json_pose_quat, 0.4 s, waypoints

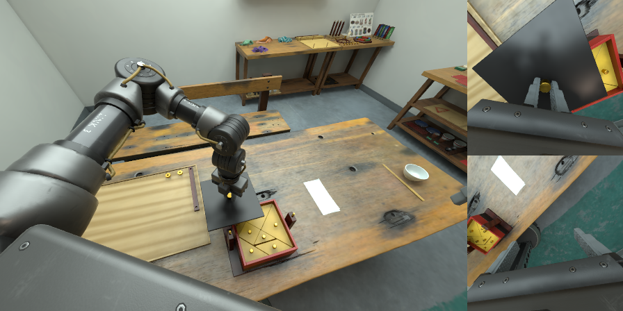R 433 -461 1209, 0 0 -100, 0 -100 0, 110. L 417 119 990, 0 0 -100, -25 -97 0, 21. Base. Head 16 48. Camera 126 22 1548, 64 18 -74, 27 -96 0
{"right": {"position": [0.433, -0.461, 1.209], "rotation": [0.000, 1.000, 0.000, 0.000], "gripper": 0.110}, "left": {"position": [0.417, 0.119, 0.990], "rotation": [0.001, -0.992, 0.126, 0.002], "gripper": 0.021}, "base": [0.000, 0.000, 0.000], "head": [0.278, 0.837]}

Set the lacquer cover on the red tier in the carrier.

{"left": {"position": [0.375, -0.003, 0.982], "rotation": [0.000, -0.992, 0.125, 0.002], "gripper": 0.000}}
